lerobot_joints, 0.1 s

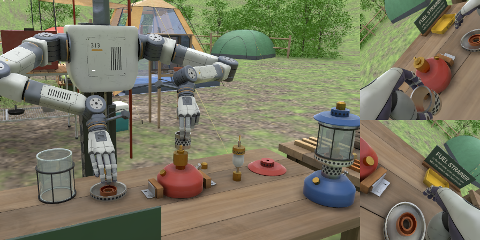R joints 76 37 -106 112 -152 71 -84, 530 -106 70, 4 1 -100, 100 -4 4, 96, tips 15 -25 115, 22 119 115, 4 120 117, -13 121 113, -28 115 94. L joints 59 62 -73 129 44 -65 52, 473 188 152, 0 0 -100, -95 32 0, 51, tips 15 -14 124, 24 -80 125, 6 -80 125, -10 -42 56, -22 -41 51. Torso joints 699. Base. Camera 1548 -340 524, -87 42 -26, 43 90 2
{"right_j1.pos": 75.7, "right_j2.pos": 36.6, "right_j3.pos": -105.7, "right_j4.pos": 111.6, "right_j5.pos": -152.1, "right_j6.pos": 71.2, "right_j7.pos": -84.0, "right_grip.pos": 100, "right_thumb_x.pos": 14.8, "right_thumb_y.pos": -25.4, "right_thumb_z.pos": 115.2, "right_index_x.pos": 21.5, "right_index_y.pos": 119.5, "right_index_z.pos": 115.3, "right_middle_x.pos": 4.0, "right_middle_y.pos": 119.9, "right_middle_z.pos": 116.7, "right_ring_x.pos": -12.7, "right_ring_y.pos": 120.7, "right_ring_z.pos": 113.4, "right_little_x.pos": -27.9, "right_little_y.pos": 115.5, "right_little_z.pos": 93.8, "left_j1.pos": 58.5, "left_j2.pos": 62.0, "left_j3.pos": -72.9, "left_j4.pos": 128.6, "left_j5.pos": 43.8, "left_j6.pos": -65.4, "left_j7.pos": 51.9, "left_grip.pos": 54, "left_thumb_x.pos": 15.4, "left_thumb_y.pos": -13.5, "left_thumb_z.pos": 124.4, "left_index_x.pos": 23.6, "left_index_y.pos": -80.1, "left_index_z.pos": 125.3, "left_middle_x.pos": 5.8, "left_middle_y.pos": -79.7, "left_middle_z.pos": 125.0, "left_ring_x.pos": -10.0, "left_ring_y.pos": -42.5, "left_ring_z.pos": 56.2, "left_little_x.pos": -21.8, "left_little_y.pos": -41.3, "left_little_z.pos": 51.1, "t1.pos": 699.0, "forward.pos": 0.0, "left.pos": 0.0, "turn_left.pos": 0.0}

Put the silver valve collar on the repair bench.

{"right_j1.pos": 75.6, "right_j2.pos": 36.6, "right_j3.pos": -105.7, "right_j4.pos": 111.4, "right_j5.pos": -152.0, "right_j6.pos": 71.1, "right_j7.pos": -84.1, "right_grip.pos": 100, "right_thumb_x.pos": 14.8, "right_thumb_y.pos": -25.7, "right_thumb_z.pos": 115.1, "right_index_x.pos": 21.5, "right_index_y.pos": 119.4, "right_index_z.pos": 115.0, "right_middle_x.pos": 4.1, "right_middle_y.pos": 119.9, "right_middle_z.pos": 116.0, "right_ring_x.pos": -12.6, "right_ring_y.pos": 120.9, "right_ring_z.pos": 113.3, "right_little_x.pos": -28.2, "right_little_y.pos": 117.0, "right_little_z.pos": 92.3, "left_j1.pos": 50.5, "left_j2.pos": 64.8, "left_j3.pos": -75.5, "left_j4.pos": 129.3, "left_j5.pos": 33.8, "left_j6.pos": -59.9, "left_j7.pos": 55.6, "left_grip.pos": 38, "left_thumb_x.pos": 16.1, "left_thumb_y.pos": -27.6, "left_thumb_z.pos": 122.5, "left_index_x.pos": 22.8, "left_index_y.pos": -72.8, "left_index_z.pos": 124.6, "left_middle_x.pos": 5.9, "left_middle_y.pos": -71.4, "left_middle_z.pos": 123.3, "left_ring_x.pos": -10.3, "left_ring_y.pos": -41.9, "left_ring_z.pos": 56.3, "left_little_x.pos": -21.4, "left_little_y.pos": -41.3, "left_little_z.pos": 51.1, "t1.pos": 699.0, "forward.pos": 0.0, "left.pos": 0.0, "turn_left.pos": 0.0}
